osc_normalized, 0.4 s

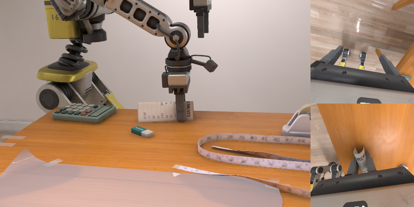R 460 -459 15, 0 0 -100, 11 -99 0, 21. L 464 -35 175, 0 0 -100, 0 -100 0, 110. Camera 661 -1431 357, -26 92 -30, 97 25 -6

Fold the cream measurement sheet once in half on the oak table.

[0.000, 0.000, 0.000, 0.000, 0.000, 0.000, 0.90, 0.000, 0.000, 0.000, 0.000, 0.000, 0.000, -1.00]
